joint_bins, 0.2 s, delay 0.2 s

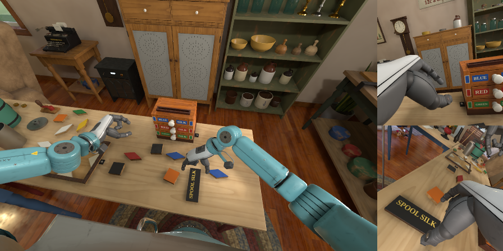R joints 39 12 -55 81 68 -73 -42, 371 23 68, -21 0 -98, -1 100 0, 59, tips 15 -4 124, 15 97 125, 6 43 74. L joints 16 82 -53 126 -33 -37 143, 446 309 202, 51 -44 -74, -85 -35 -38, 17, tips 16 -25 124, 15 -69 126, 6 -43 74. Torso joints 378. Base. Camera 122 12 650, 64 10 -76, 15 -99 0

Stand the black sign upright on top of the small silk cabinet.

124 126 126 118 127 135 120 125 128 131 128 128 125 128 128 128 128 128 128 128 128 128 128 128 44 128 128 128 128 128 128 128 128 128 128 128 128 128
